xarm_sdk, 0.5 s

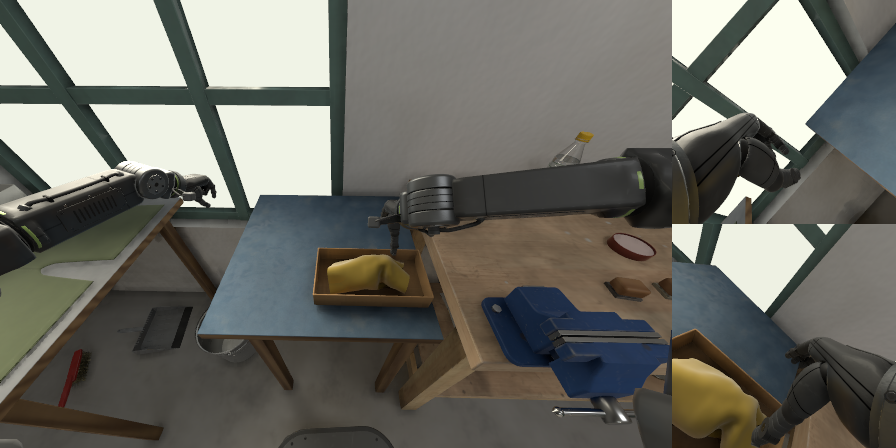R 494 -138 177, 7 0 -100, 100 -1 7, 81, tips 13 -14 102, 18 92 103, 3 93 104, -11 93 100, -24 91 83. L 686 351 136, 23 -2 -97, -95 22 -22, 12, tips 13 -22 104, 13 -57 105, 5 -37 62, -9 -34 55, -18 -34 49. Base. Camera 137 -2 542, 73 -3 -69, -4 -100 0
right.set_servo_cartesian([494.3, -138.4, 176.6, 176.2, 0.0, 89.2])
right.set_gripper_position(850)
right.move_thumb(12.7, -13.8, 101.6)
right.move_index(17.7, 92.4, 102.9)
right.move_middle(3.3, 92.6, 103.6)
right.move_ring(-10.9, 92.7, 100.1)
right.move_little(-23.6, 90.6, 83.5)
left.set_servo_cartesian([686.3, 351.4, 136.1, -167.0, 1.6, -102.9])
left.set_gripper_position(127)
left.move_thumb(12.6, -22.0, 104.4)
left.move_index(12.6, -56.7, 104.9)
left.move_middle(5.5, -36.7, 62.0)
left.move_ring(-8.7, -34.2, 55.2)
left.move_little(-18.4, -33.6, 49.2)
base.move(0.0, 0.0, 0.0)

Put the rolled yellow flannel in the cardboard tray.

finish()
